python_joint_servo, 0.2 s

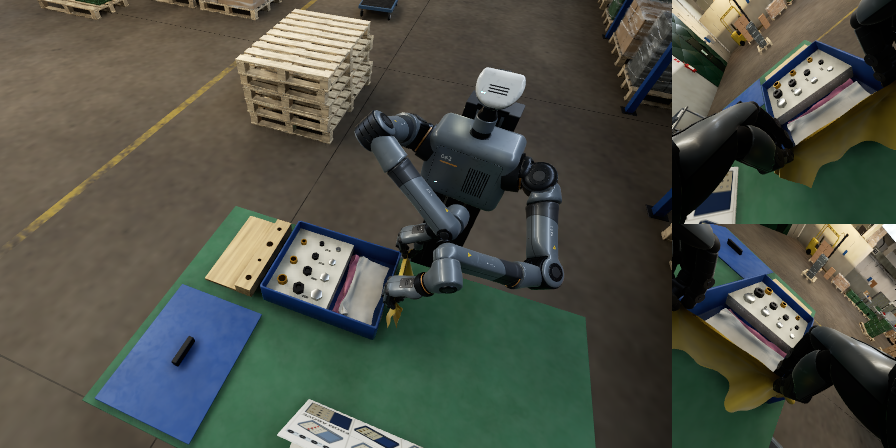R joints 117 37 -108 108 -79 93 -20, 402 -55 1016, 0 -1 -100, 24 -97 1, 0, tips 16 34 124, 24 48 124, 6 48 124, -13 47 121. L joints 52 33 -40 100 73 -77 -16, 572 -16 1016, 0 0 -100, -23 97 0, 0, tips 18 -41 123, 24 -57 124, 6 -53 125, -13 -49 121. Torso joints 683. Base. Camera 1148 78 1985, -58 -31 -76, -50 86 3
right.servo_j([2.047, 0.647, -1.888, 1.889, -1.373, 1.622, -0.345])
right.gripper.move(0.000)
right.move_thumb(0.016, 0.034, 0.124)
right.move_index(0.024, 0.048, 0.124)
right.move_middle(0.006, 0.048, 0.124)
right.move_ring(-0.013, 0.047, 0.121)
left.servo_j([0.915, 0.583, -0.694, 1.750, 1.280, -1.336, -0.276])
left.gripper.move(0.000)
left.move_thumb(0.018, -0.041, 0.123)
left.move_index(0.024, -0.057, 0.124)
left.move_middle(0.006, -0.053, 0.125)
left.move_ring(-0.013, -0.049, 0.121)
torso.move(0.683)
base.move(0.000, 0.000, 0.000)

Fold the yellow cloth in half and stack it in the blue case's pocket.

right.servo_j([2.029, 0.689, -1.917, 1.924, -1.405, 1.602, -0.342])
right.move_thumb(0.017, 0.043, 0.121)
right.move_index(0.024, 0.043, 0.122)
right.move_middle(0.006, 0.047, 0.123)
left.servo_j([0.927, 0.537, -0.725, 1.709, 1.255, -1.308, -0.283])
left.move_thumb(0.018, -0.049, 0.120)
left.move_index(0.024, -0.055, 0.123)
left.move_middle(0.006, -0.049, 0.123)
